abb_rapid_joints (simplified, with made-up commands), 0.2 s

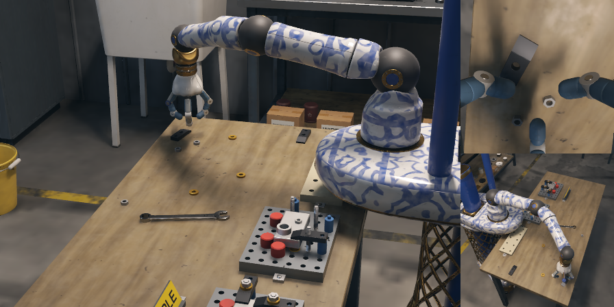R joints 1 77 -53 51 54 72 151, 646 -222 54, -1 -1 -100, -98 22 0, 48, tips 0 -32 132, 27 16 133, -28 16 133. Torso joints 590. Base. Camera -43 1706 944, 25 -86 -44, -96 -27 -2
MoveAbsJ [0.9,76.9,-53.2,50.6,54.4,72.1,151.5], v10, fine, tool0;
g_MoveTo 48.1;
Set_thumb [0.0,-32.3,132.4];
Set_index [27.3,15.8,132.6];
Set_middle [-27.7,16.4,132.5];
Set_torso [589.6];
Set_base [0.0,0.0,0.0];

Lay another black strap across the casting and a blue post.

MoveAbsJ [4.0,80.5,-52.8,41.6,54.2,74.3,155.6], v200, fine, tool0;
g_MoveTo 47.8;
Set_thumb [0.0,-32.6,133.3];
Set_index [27.9,15.5,132.8];
Set_middle [-27.5,16.3,132.4];
Set_base [0.2,0.0,0.0];
